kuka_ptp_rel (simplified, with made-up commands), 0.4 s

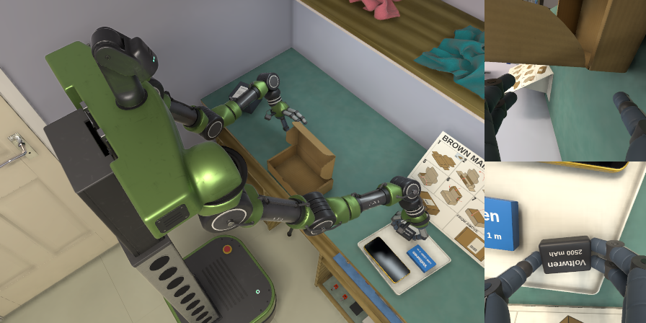R joints 13 36 45 -40 -69 -101, 658 -424 781, 0 0 -100, -15 99 0, 52, tips 0 -34 145, 12 35 146, -12 36 146. L joints 11 25 63 30 -96 -95, 610 138 869, 4 -94 -33, -10 32 -94, 116, tips 0 67 146, 12 -66 146, -12 -66 146. Torso joints 640. Base. Camera -48 -636 2121, 25 52 -82, 82 -57 -11

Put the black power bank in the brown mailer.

R: PTP_REL {A1 -0.85, A2 -4.78, A3 12.38, A4 1.44, A5 -5.91, A6 -3.98}
R: GRIP(37.2)
L: PTP_REL {A1 0.02, A2 -0.07, A3 0.14, A4 0.01, A5 -0.06, A6 0.01}
L: GRIP(115.9)
